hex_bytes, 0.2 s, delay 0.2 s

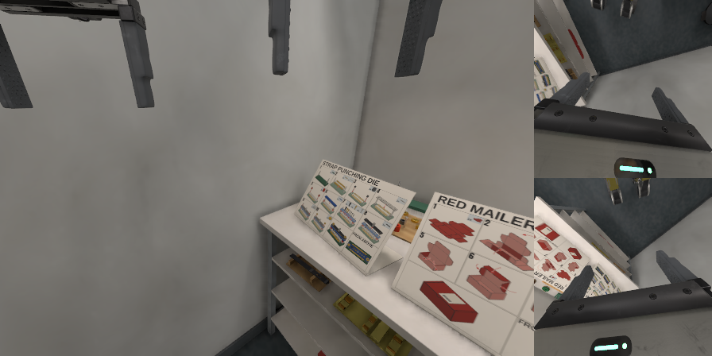R 71 -35 202, 0 100 0, -99 0 -13, 110. L -190 -7 220, 0 100 0, -99 0 -13, 110. Base. Head -7 21. Camera 501, 0 35 94, 100 0 0

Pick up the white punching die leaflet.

8008008008008008000008008008008008008000009758007D9800800
